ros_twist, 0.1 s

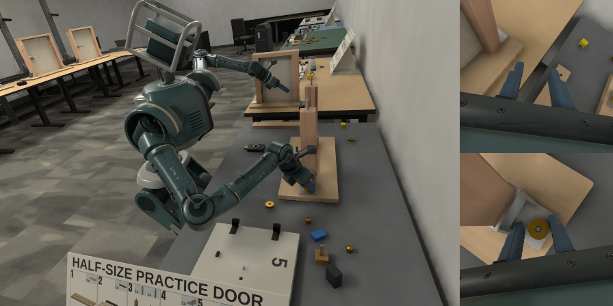R 520 -101 785, 35 36 -86, 71 -71 -1, 37. L 374 553 935, 70 31 -64, 41 -91 1, 38. Base. Camera 568 -900 1378, -32 82 -48, 95 29 -14

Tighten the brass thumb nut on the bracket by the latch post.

right_twist: {linear: {x: -0.001, y: 0.004, z: 0.001}, angular: {x: 0.07, y: 0.00, z: 1.82}}
right_gripper: {position: 0.043}
left_twist: {linear: {x: 0.000, y: 0.000, z: 0.000}, angular: {x: 0.00, y: 0.00, z: 0.00}}
left_gripper: {position: 0.038}
cmd_vel: {linear: {x: 0.000, y: 0.000}, angular: {z: 0.00}}
